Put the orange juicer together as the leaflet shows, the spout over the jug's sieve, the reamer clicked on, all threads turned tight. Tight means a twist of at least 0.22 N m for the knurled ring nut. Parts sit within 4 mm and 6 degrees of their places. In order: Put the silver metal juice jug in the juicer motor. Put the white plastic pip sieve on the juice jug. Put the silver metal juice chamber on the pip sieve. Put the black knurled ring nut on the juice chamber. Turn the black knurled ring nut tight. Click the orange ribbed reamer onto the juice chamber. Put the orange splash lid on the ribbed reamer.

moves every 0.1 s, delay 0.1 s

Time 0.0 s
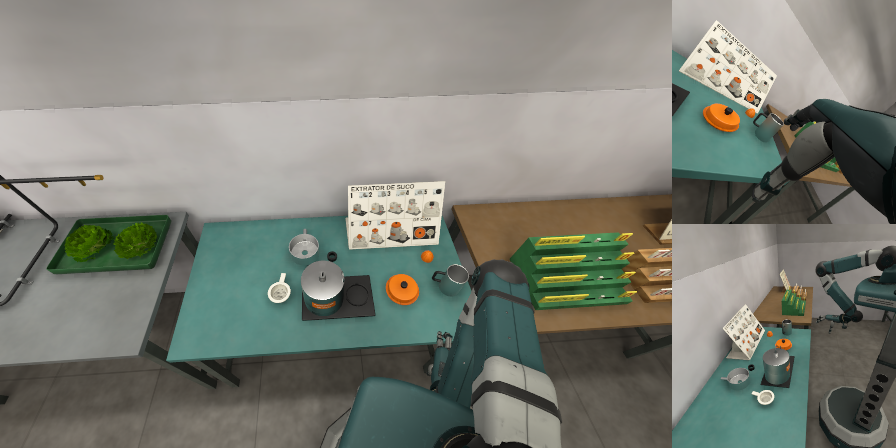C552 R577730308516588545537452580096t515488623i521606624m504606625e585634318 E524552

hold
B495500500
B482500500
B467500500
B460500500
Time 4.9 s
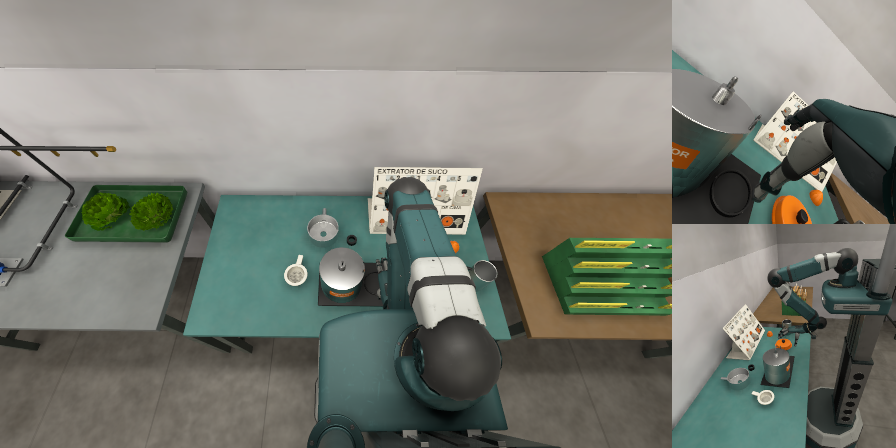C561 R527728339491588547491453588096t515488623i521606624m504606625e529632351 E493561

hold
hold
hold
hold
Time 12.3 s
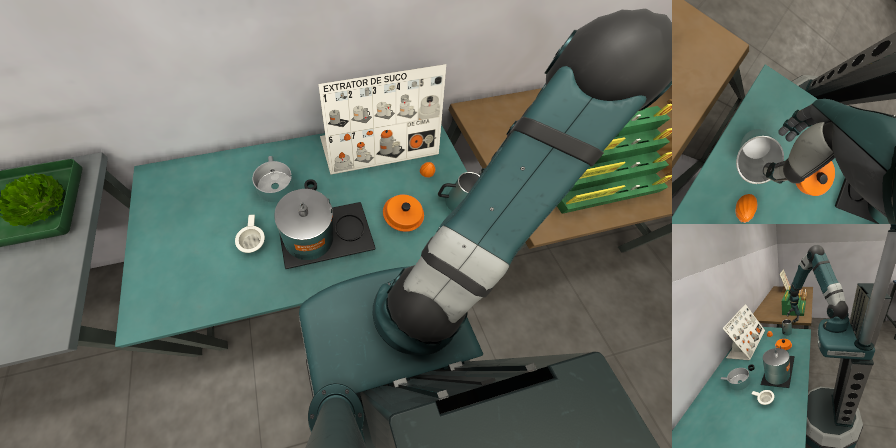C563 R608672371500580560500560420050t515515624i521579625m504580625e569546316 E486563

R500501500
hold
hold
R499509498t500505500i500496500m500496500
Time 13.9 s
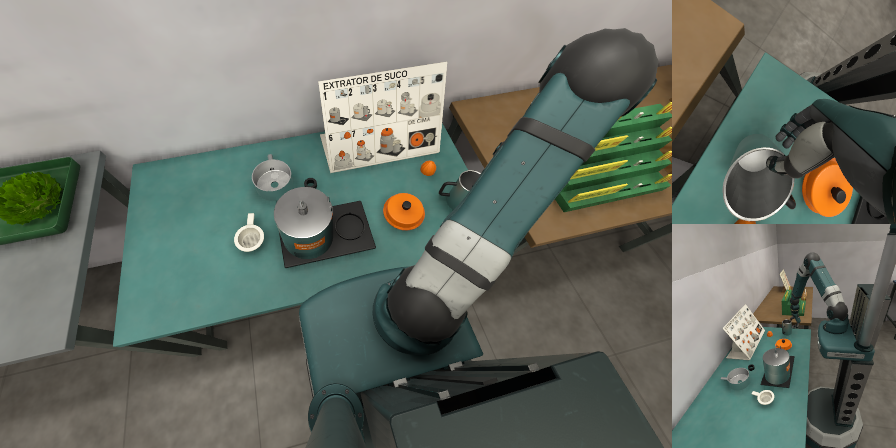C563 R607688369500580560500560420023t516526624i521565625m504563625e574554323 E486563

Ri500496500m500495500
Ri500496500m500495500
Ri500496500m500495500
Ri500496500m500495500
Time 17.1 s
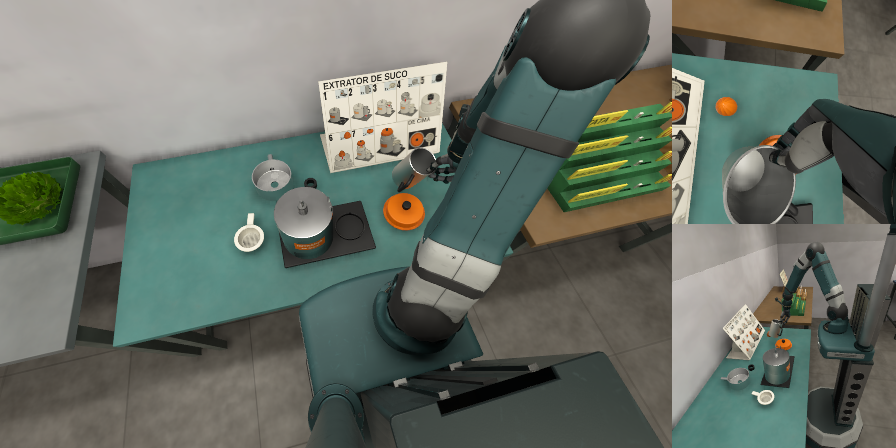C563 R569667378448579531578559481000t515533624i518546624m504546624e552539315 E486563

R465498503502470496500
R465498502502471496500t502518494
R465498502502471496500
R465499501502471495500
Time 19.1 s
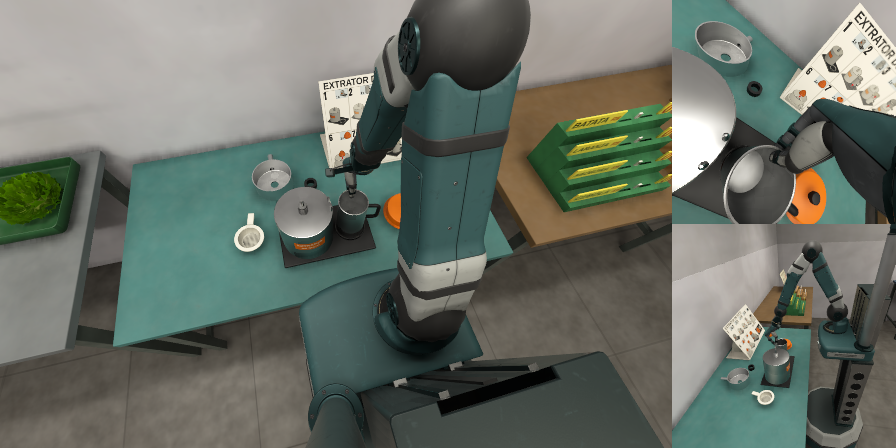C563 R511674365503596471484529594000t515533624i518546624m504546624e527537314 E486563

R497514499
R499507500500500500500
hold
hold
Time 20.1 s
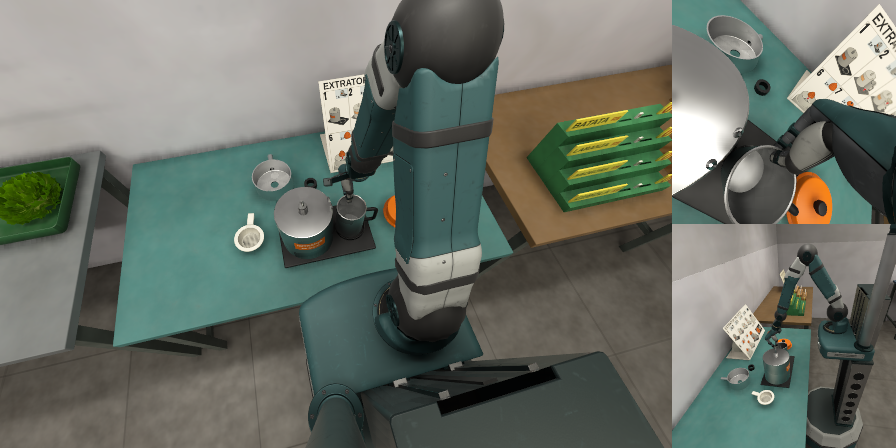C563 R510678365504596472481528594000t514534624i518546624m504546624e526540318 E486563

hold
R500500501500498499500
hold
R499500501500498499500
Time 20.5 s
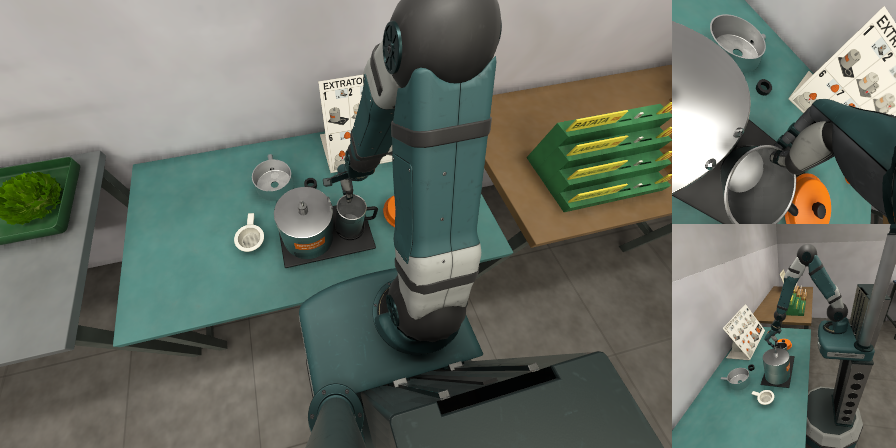C563 R510678365506596472479528593000t514534624i518546624m504546624e525540318 E486563

R499501500
R499501500500498499500
R500500500500498499500
R500500501500498499500m501497499
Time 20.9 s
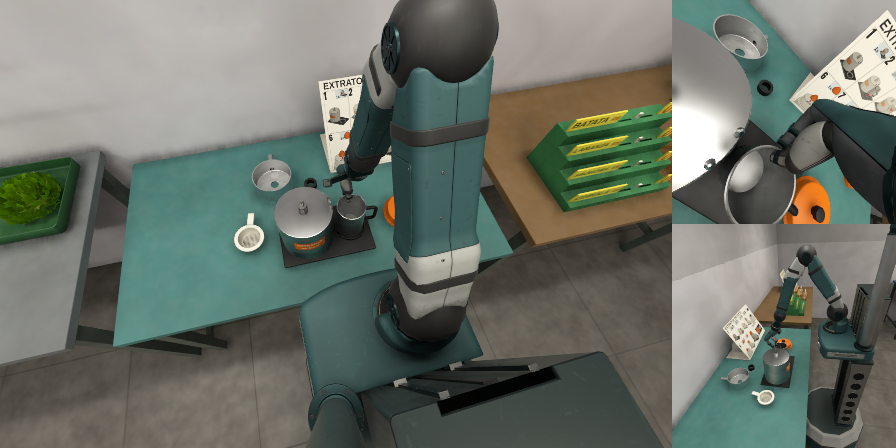C563 R510679366507596473476528593000t514534624i518546624m504546624e525540319 E486563

hold
R499501500499498499500
R499502500m500496498
R500503501500498499500
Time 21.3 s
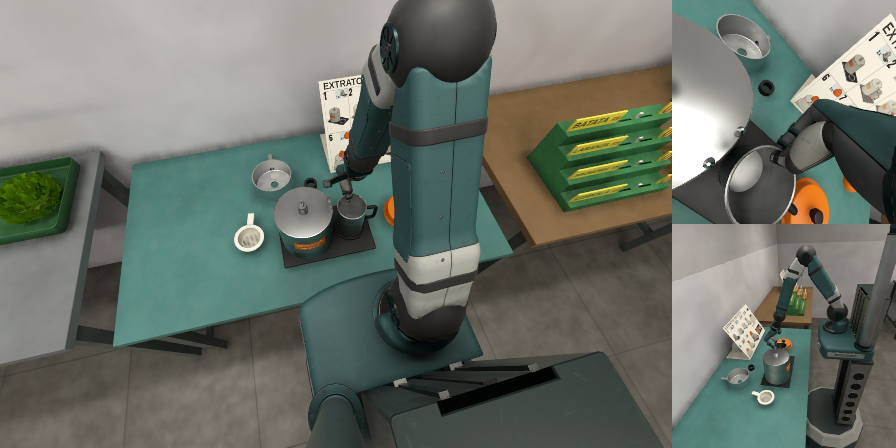C563 R510679366509596472474529592000t514534624i518546624m505546625e525541319 E486563

R500504501
R500506500
R499507500
R500505500
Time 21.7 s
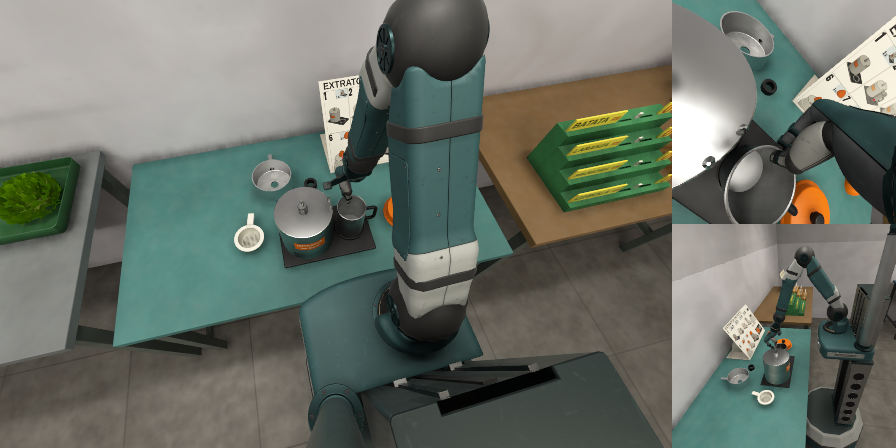C563 R509682366510596473473529592000t514534624i518546624m504546625e524542322 E486563

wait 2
R500500500
R500501500t501514496i501490496m500498499
R500500500t500505499i501497499m500499500
Rt500499500i500501500m500501500
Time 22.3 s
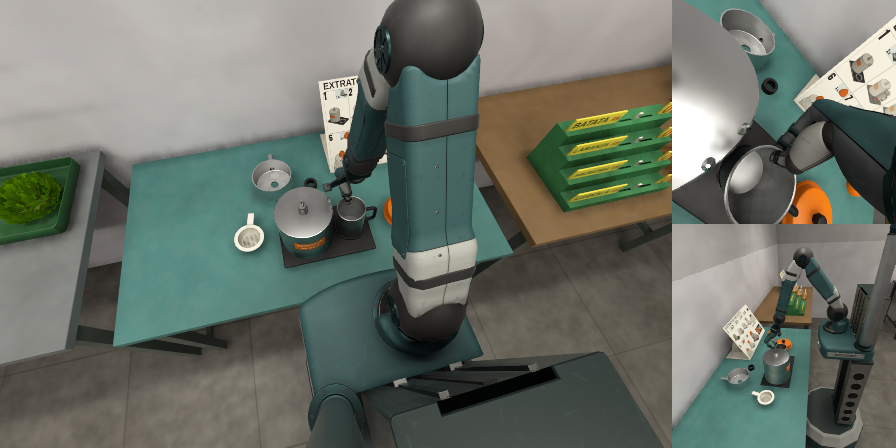C563 R509683366510596473473529592000t514533624i518546624m504546624e524543322 E486563

R500499500t500497500i499503501m500503500
R500497500t500496500i499506501m500506500
R500488500t501484499i498527501m500523500
R500480500t501484500i501528500m500520501
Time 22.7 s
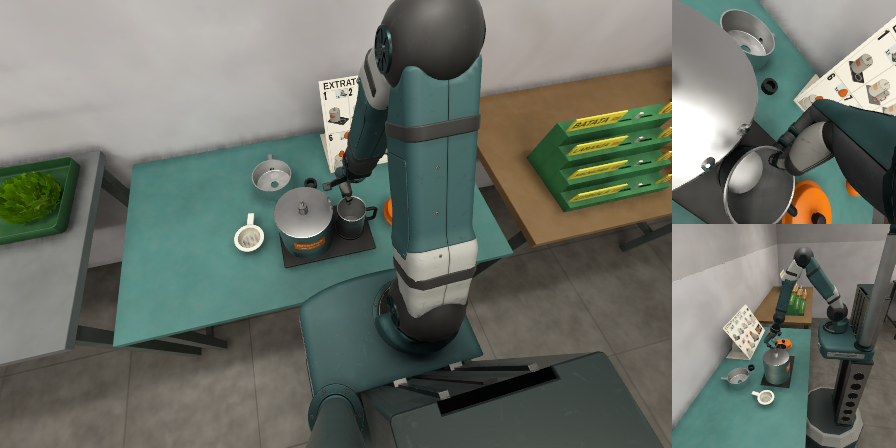C563 R509680366510596473473529592012t514527624i517553626m504554625e524541320 E486563

R500477500t501491500i502520499m500516500
R500479500t500501500i503508499m500509500
R500487500i502501500
Ri502500500
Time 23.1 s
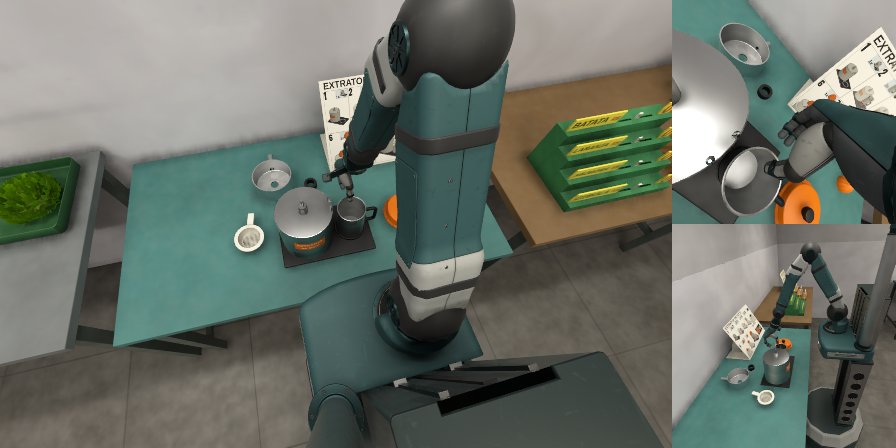C563 R509672366510596473473529592038t515519624i520573625m503572625e526537313 E486563

hold
hold
R494495504500494498500t500496500i500504500m501505500
R486490508500487497500
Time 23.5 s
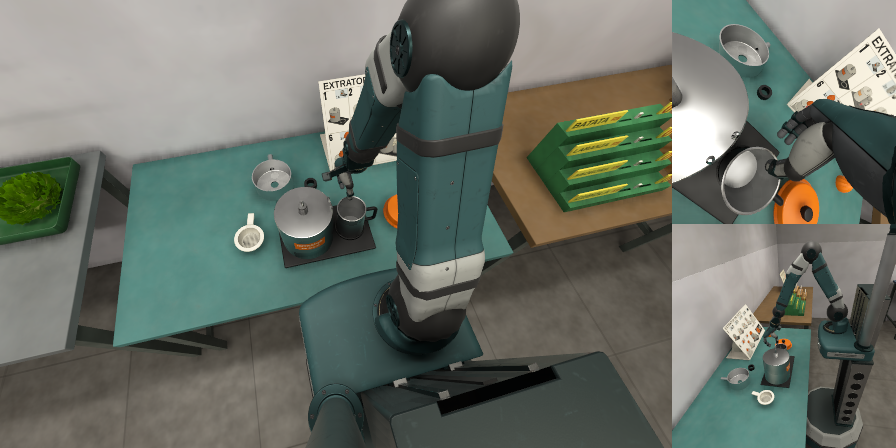C563 R509672367512596473470529591039t515520624i521574625m504573625e526537313 E486563

R474489514500480495500
R464491518501474494500
R455493519502469493500i500501500
R451495517502466493500
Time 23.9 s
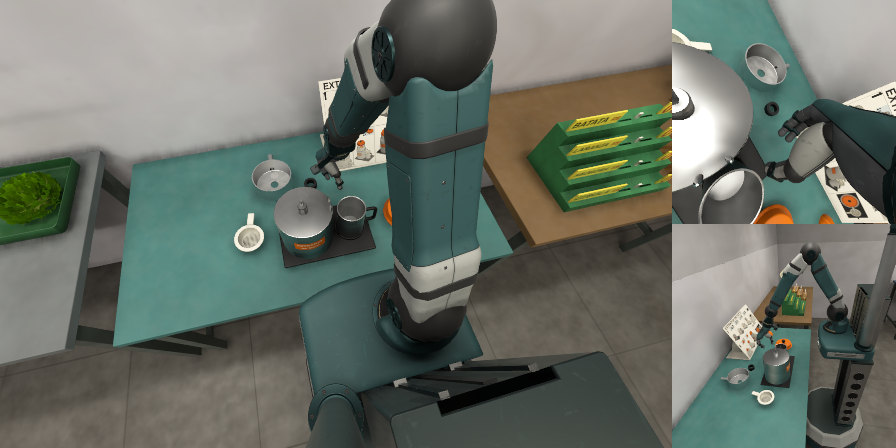C563 R496667374528594482442532575046t515517624i521577625m504577625e520539314 E486563

R448497512503465493500
R448498508505465493500
R449499502505466494500
R450499496505466494500
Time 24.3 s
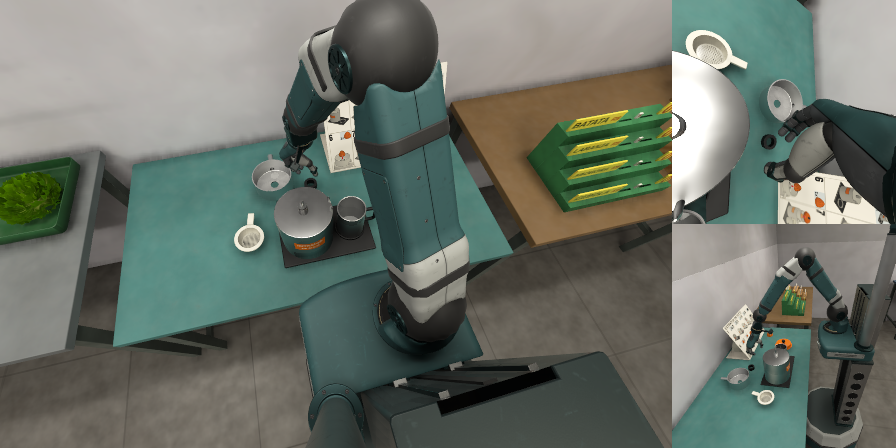C563 R475666379542591505416537540046t515516624i521577625m504577625e510543317 E486563

R451500490505465494500
R454500485505465493500
R457501479504465493500
R461501475503466492500
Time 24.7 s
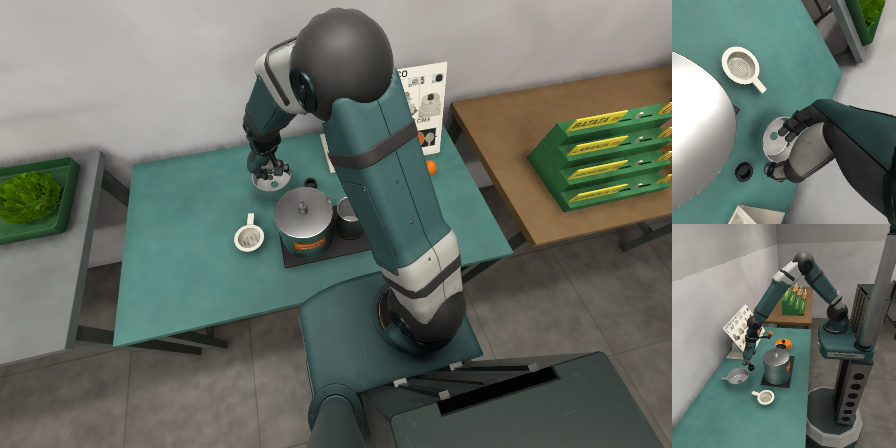C563 R456666375541585533411545496046t515516624i521577625m504577625e501546314 E486563

R466502470502466492500
R470504466501466491500
R474506462500466491500
R479507460500466491500
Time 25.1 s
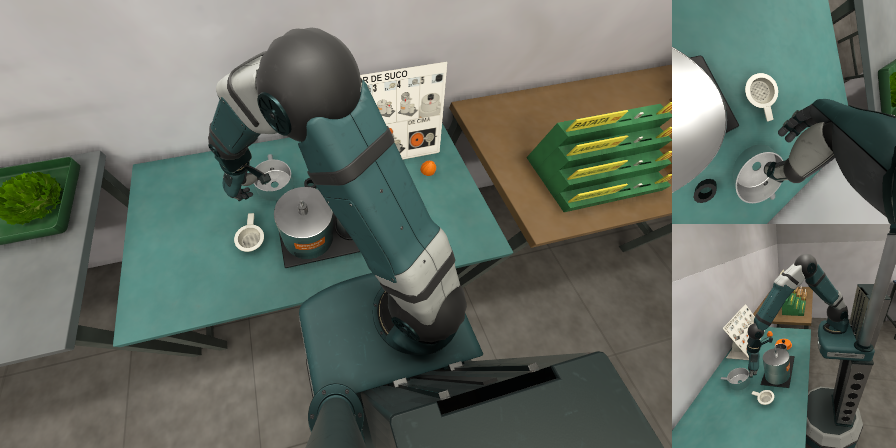C563 R443667362529579553430556455046t515516624i521577625m504577625e494547309 E486563

R484509458499466490500
R488512457498466490500
R491517458498467490500
R495523459497467491500
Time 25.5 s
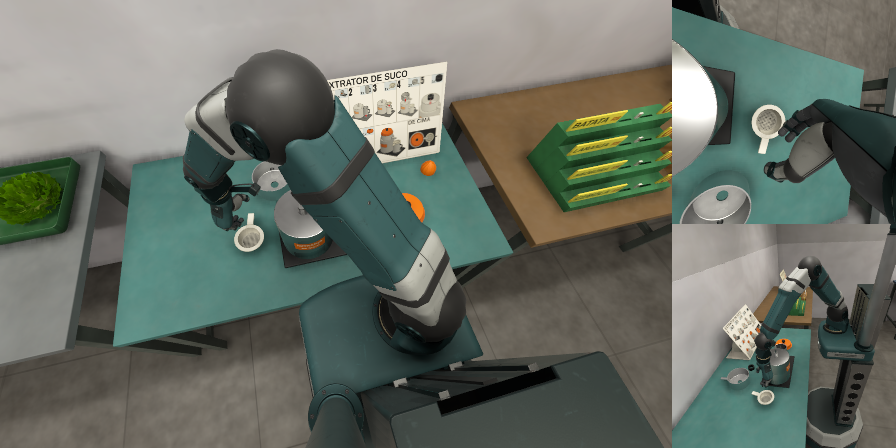C563 R436673345511578562469562428046t515516624i521577625m504577625e487549303 E486563

R498530465497469492500
R500535473497472493500
R500532484498481495500
R501524493499489497500
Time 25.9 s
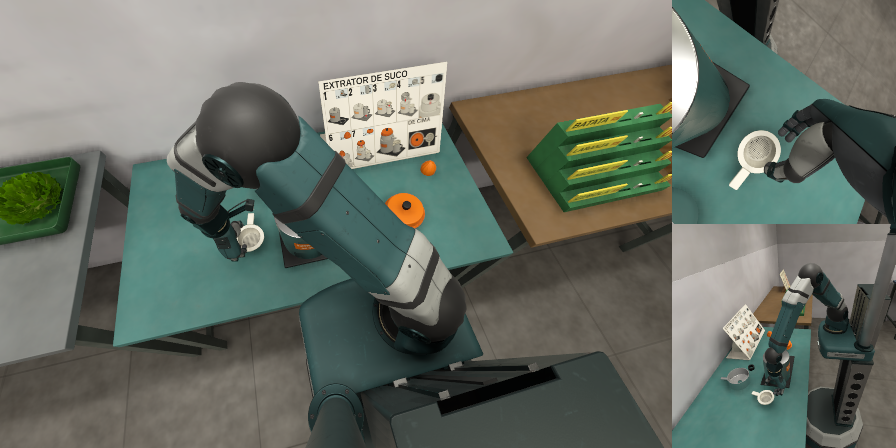C563 R435686333495580560506560421046t515516624i521577625m504577625e479555302 E486563

R501512498500495499500
R501504500500498500500
hold
hold
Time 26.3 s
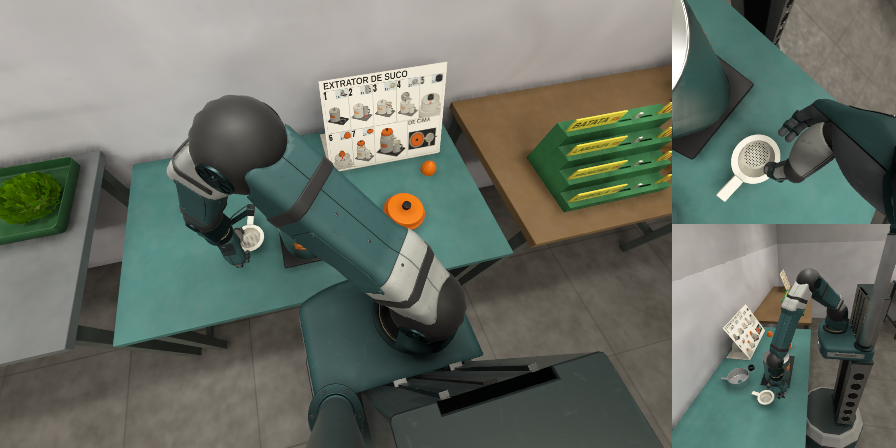C563 R435689332492580560510560421046t515516624i521577625m504577625e477557302 E486563

R500509500t501505500i500496500m500496500
R500518500
R499527500i500495500m500496500
R500529500t500503500i500496500m500496500
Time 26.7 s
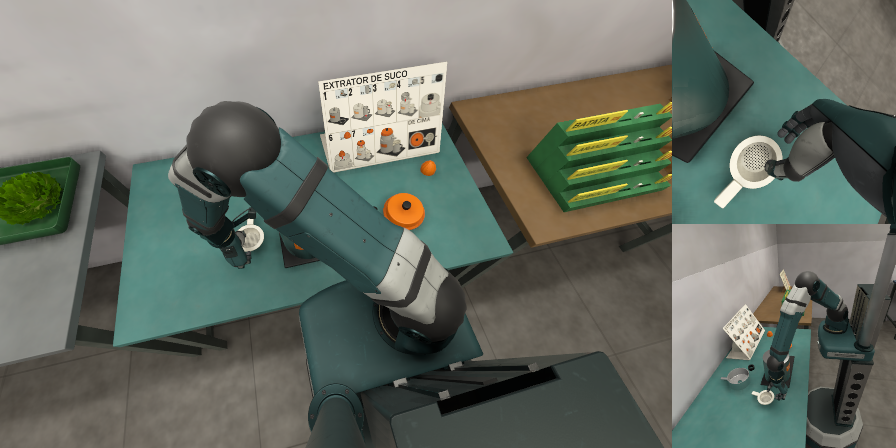C563 R435696332493580560510560421038t515521624i521573625m504574625e474562304 E486563

R500526500t500503500i500496500m500496500
R500519501i500496500m500496500
R500511503t500503500i500496500m500496500
R500506506500501500500t500503500i500496500m500496500
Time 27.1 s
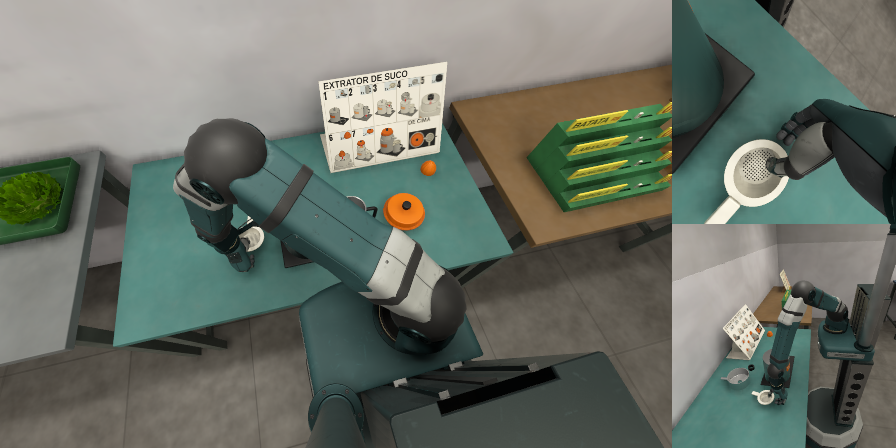C563 R435705333493580560510560421031t515523624i521569625m505569625e470568306 E486563

Ri500496500m500496500
Rt500498500i500496500m500497500
Ri500496500m500497500
R500500500i500496500m500496500
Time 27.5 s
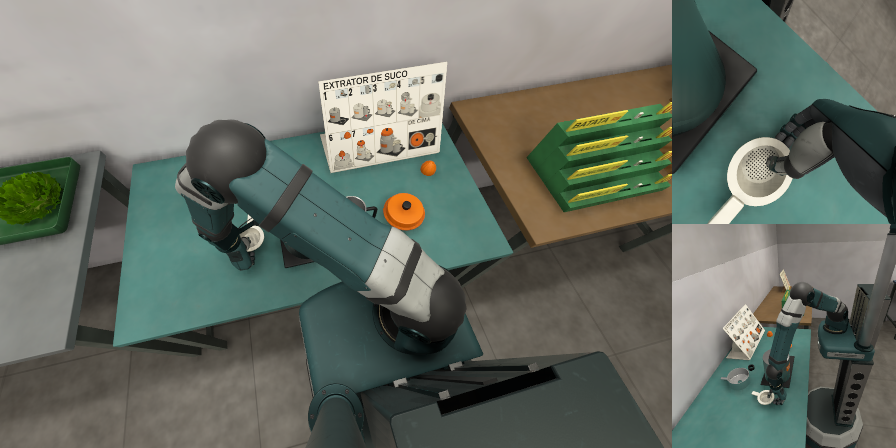C563 R435705334493580560510560421026t515523624i521564625m505564625e470569307 E486563

Ri500496500
Ri500496500m500496500
Ri500495500m500496500
Ri500495500
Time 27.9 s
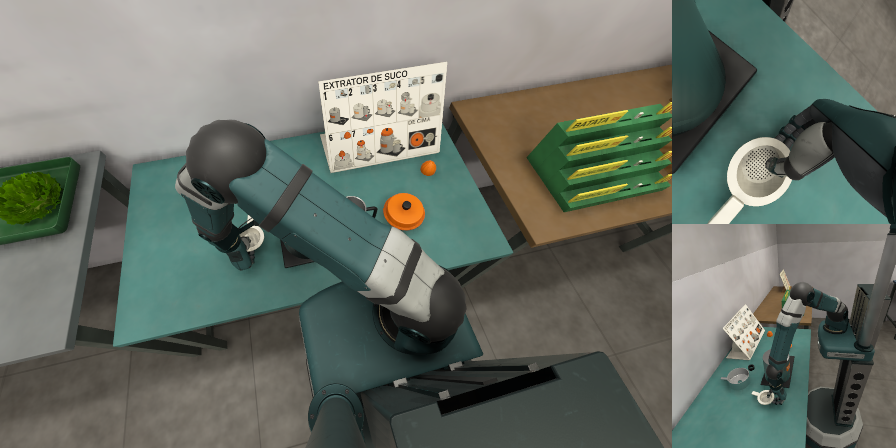C563 R435705334493580560510560421022t515522624i521559625m505560625e470569306 E486563

Ri500495500m500496500
Ri500495500m500496501
Ri500495500
Ri500496500m500496501
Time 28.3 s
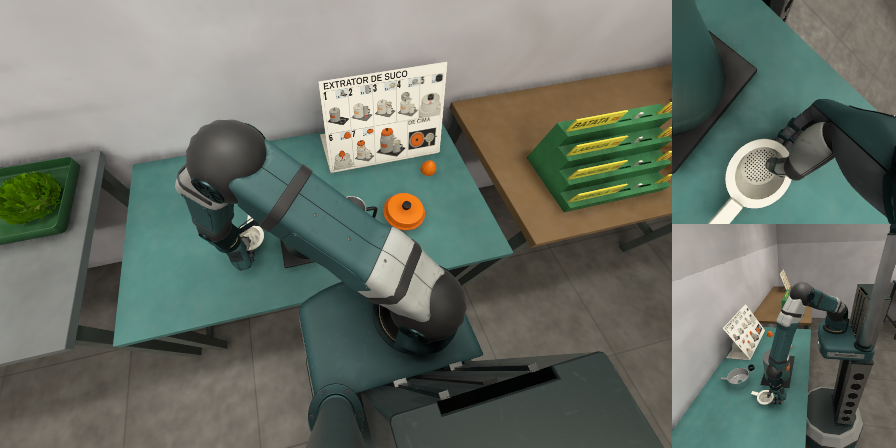C563 R435705334493580560510560421017t515522624i521553626m505555626e470569306 E486563

Rt500502500i500499499m500499499
Rt500509499i500495498m500498498
Rt500506501i500499500m500497500
Rt500506501
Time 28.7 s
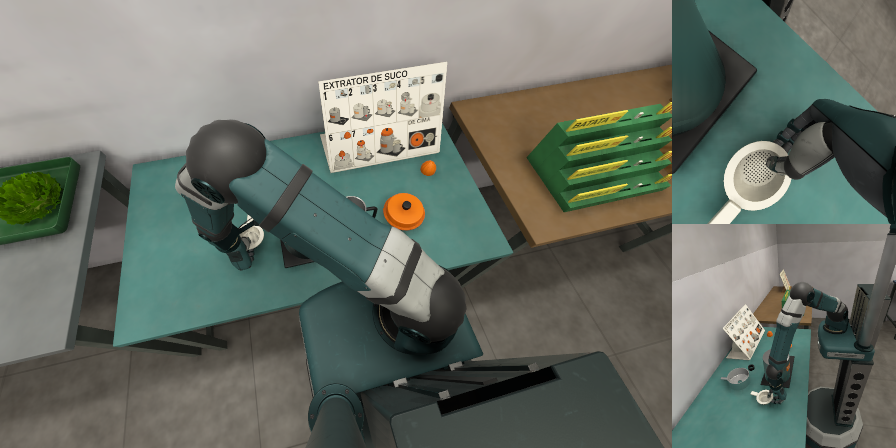C563 R435705334493580560510560421008t515528624i521549625m505553625e470569306 E486563

Rt500505501
Rt500507500
hold
Rt500508498i499493498m500497499
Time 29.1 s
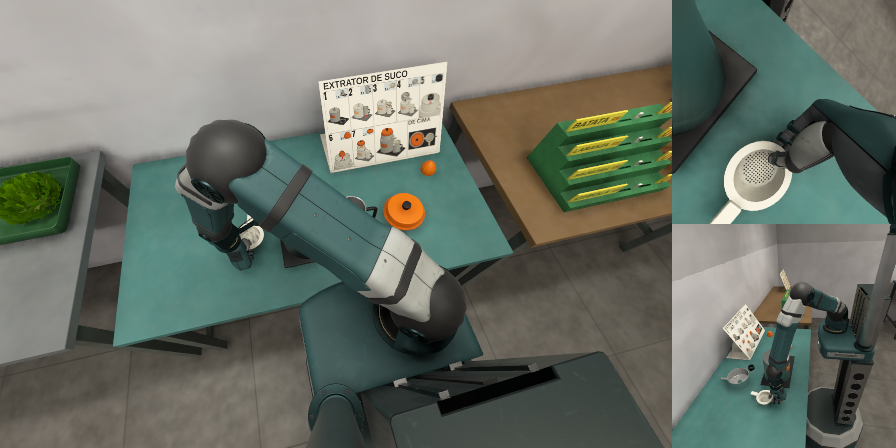C563 R435705334493580560510560421004t515532625i521551626m505551626e470569306 E486563

Rt501515495i499488495m500494497
Rt502520492i498484493m500492495
Ri499487494m500493496
R500498500t503521493i497488495m500493497
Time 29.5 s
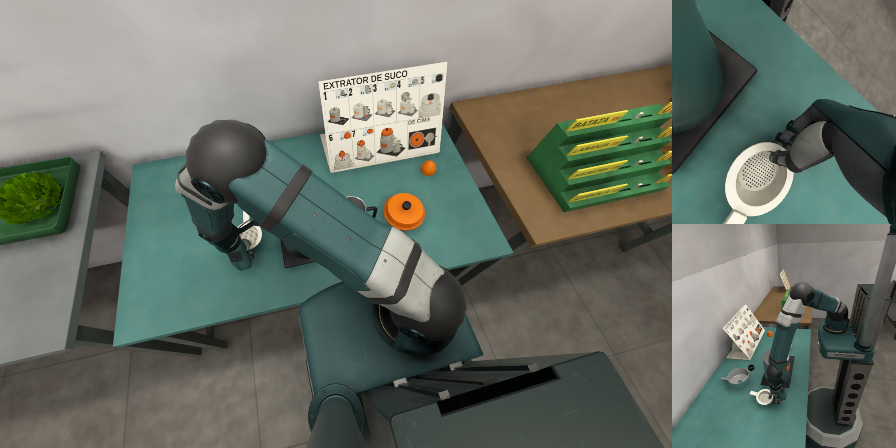C563 R435705334493580560510560421000t514534624i525546624m504549624e470569306 E486563

R500490500500501500500t504520493
R500480501500503501500
R500468503501507502500
R499459506501513503500
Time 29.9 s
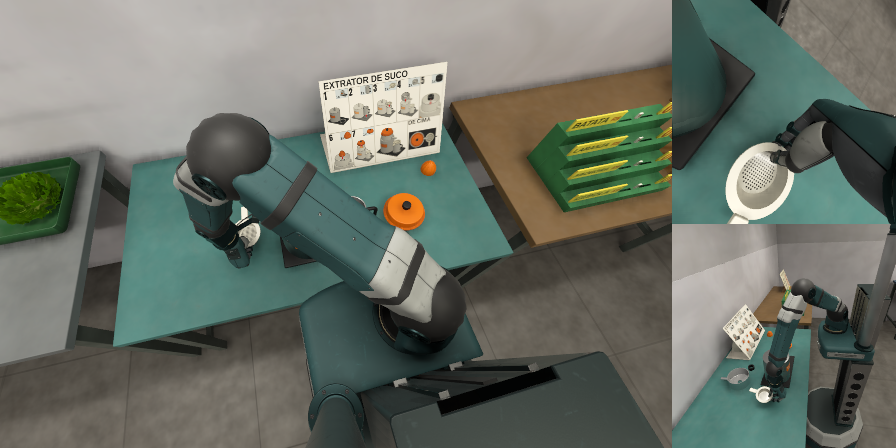C563 R435698335495579560505561421000t514534624i522548625m503548625e474563305 E486563

R500451513502520505500t505520493i497487494
R500449520502525507500
R502454527502528508500
R504461532502529508500
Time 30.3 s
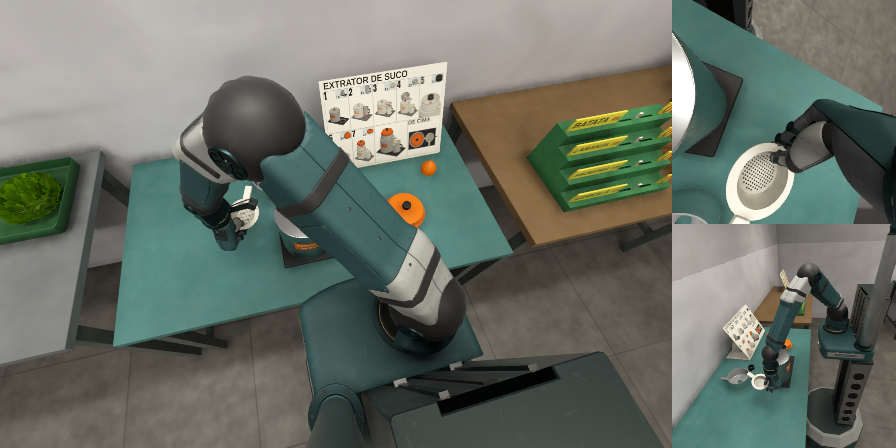C563 R435677342509578562472562427000t514534624i524546624m503548625e485551304 E486563

R505468535501529508500
R508473536501529507500t506521493
R512478537500529507500
R515481537500530507500
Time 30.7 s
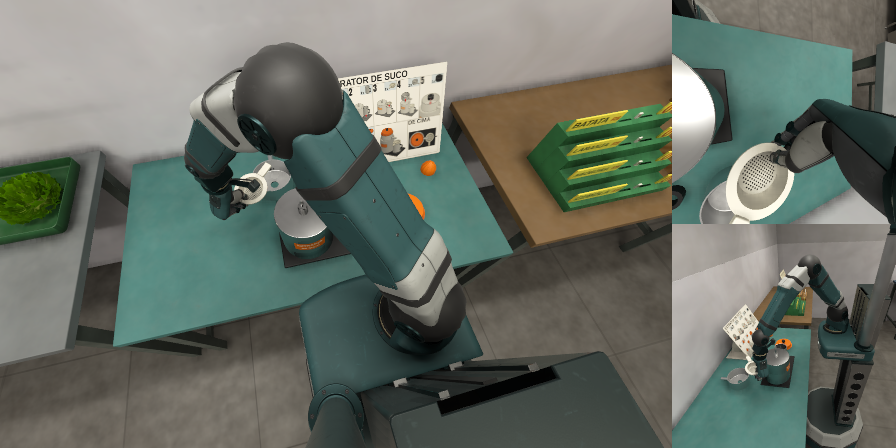C563 R439665357526579555438558447000t514534624i524546624m503547625e493546307 E486563

R518484535499529507500
R522486534499529506500i495487494
R526488531498529506500
R530490528498530506500
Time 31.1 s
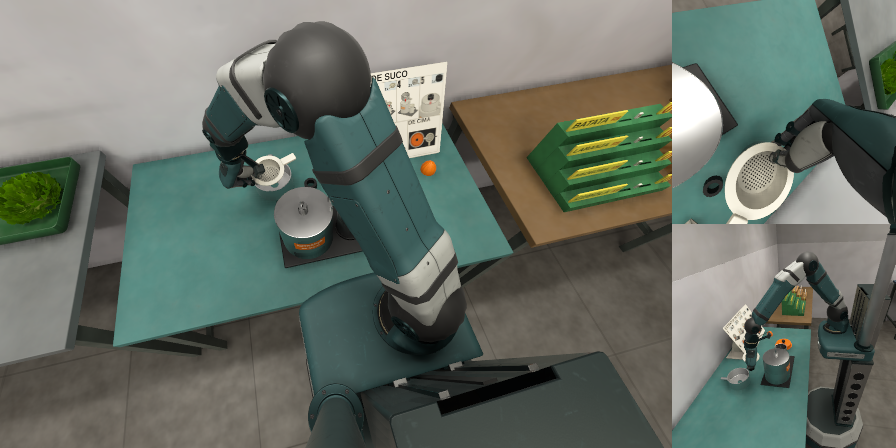C563 R449659370540583539416550479000t514533624i523547625m503547625e499545311 E486563

R533492524498530505500
R536494521497529505500
R539495516497529504500
R541496512497529504500t507522492
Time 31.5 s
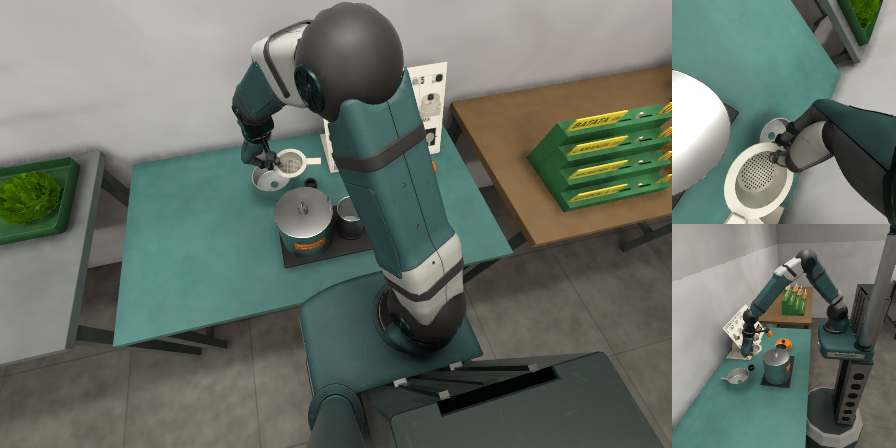C563 R463657377546587516411544515000t514533624i523547624m503547625e507542313 E486563

R544496507496530504500
R545497503496530504500
R546499498497529504500
R547500494497529504500
